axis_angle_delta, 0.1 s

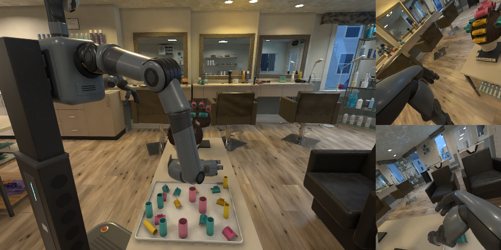R 309 -557 138, 81 36 -46, 42 -91 2, 49, tips 17 14 123, 27 79 124, 6 79 125, -13 40 67. L 506 128 333, 0 0 -100, -100 0 0, 96, tips 17 13 122, 29 -106 123, 6 -107 125, -18 -107 121. Base. Camera -381 -857 568, 82 49 -30, 51 -86 -1

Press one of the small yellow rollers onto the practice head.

right position: 0.2 -4.4 -2.1; rotation: 0.02 0.14 -0.99 9.4; gripper: 4.9; thumb: 0.0 0.0 0.0; index: 0.0 0.0 0.0; middle: 0.0 0.0 0.0; ring: 0.0 0.0 0.0
left position: 0.0 0.0 0.0
base: 0.0 0.0 0.0
